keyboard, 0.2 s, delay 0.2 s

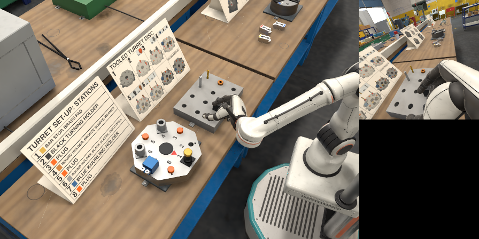R 125 1055 896, -66 63 41, 54 1 84, 36, tips 21 27 177, 22 106 178, 9 61 105, -14 57 94, -30 56 84. Base. Camera 1223, 0 78 62, 100 1 0

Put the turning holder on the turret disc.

> d18 f11 w35
